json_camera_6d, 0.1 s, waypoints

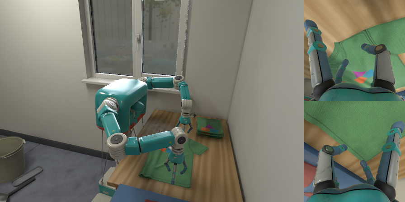R 124 367 940, -3 93 38, 96 12 -24, 49, tips 0 -31 123, 93 0 111, 0 31 123, -90 0 114. L 233 221 1311, -2 93 38, 96 12 -24, 48, tips 0 31 123, 94 0 111, 0 -31 123, -95 0 110. Base. Camera 1560, 3 -93 -38
{"right": {"position": [0.124, 0.367, 0.940], "rotation": [0.267, -0.357, 0.895, 0.963, 0.124, -0.238], "gripper": 0.049, "thumb": [0.000, -0.031, 0.123], "index": [0.093, 0.000, 0.111], "middle": [0.000, 0.031, 0.123], "ring": [-0.090, 0.000, 0.114]}, "left": {"position": [0.233, 0.221, 1.311], "rotation": [0.270, -0.357, 0.894, 0.963, 0.123, -0.241], "gripper": 0.048, "thumb": [0.000, 0.031, 0.123], "index": [0.094, 0.000, 0.111], "middle": [0.000, -0.031, 0.123], "ring": [-0.095, 0.000, 0.110]}, "base": [0.000, 0.000, 0.000]}

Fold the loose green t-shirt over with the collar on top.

{"right": {"position": [0.123, 0.386, 0.944], "rotation": [0.268, -0.355, 0.896, 0.963, 0.120, -0.240], "gripper": 0.049, "thumb": [0.000, -0.032, 0.123], "index": [0.095, 0.000, 0.109], "middle": [0.000, 0.031, 0.123], "ring": [-0.094, 0.000, 0.110]}, "left": {"position": [0.232, 0.239, 1.318], "rotation": [0.270, -0.357, 0.894, 0.963, 0.115, -0.244], "gripper": 0.049, "thumb": [0.000, 0.031, 0.123], "index": [0.097, 0.000, 0.108], "middle": [0.000, -0.031, 0.123], "ring": [-0.096, 0.000, 0.109]}, "base": [-0.001, 0.000, 0.001]}
